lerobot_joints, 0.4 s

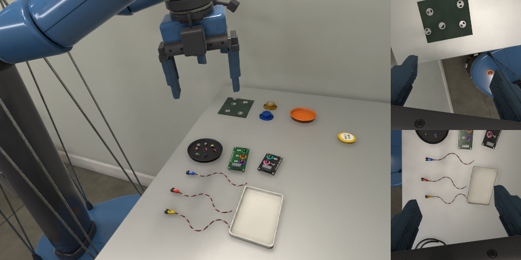R joints -12 9 107 5 -110 98, 487 -109 263, 8 11 -99, 99 11 9, 94. L joints 12 -1 105 5 -98 136, 447 271 183, 12 -7 -99, -55 -83 -1, 94. Torso joints 845. Base. Camera 566 -528 469, -20 79 -57, 98 19 -8
{"right_j1.pos": -11.9, "right_j2.pos": 9.3, "right_j3.pos": 107.1, "right_j4.pos": 5.3, "right_j5.pos": -110.3, "right_j6.pos": 97.6, "right_grip.pos": 100, "left_j1.pos": 11.6, "left_j2.pos": -1.4, "left_j3.pos": 105.1, "left_j4.pos": 5.1, "left_j5.pos": -97.5, "left_j6.pos": 135.6, "left_grip.pos": 100, "t1.pos": 845.0, "forward.pos": 0.0, "left.pos": 0.0, "turn_left.pos": 0.0}

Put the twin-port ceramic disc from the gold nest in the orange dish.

{"right_j1.pos": -12.0, "right_j2.pos": 9.1, "right_j3.pos": 107.4, "right_j4.pos": 5.3, "right_j5.pos": -110.4, "right_j6.pos": 97.6, "right_grip.pos": 100, "left_j1.pos": 11.7, "left_j2.pos": -1.5, "left_j3.pos": 105.3, "left_j4.pos": 5.1, "left_j5.pos": -97.6, "left_j6.pos": 135.6, "left_grip.pos": 100, "t1.pos": 845.0, "forward.pos": 58.2, "left.pos": -28.3, "turn_left.pos": -11.0}
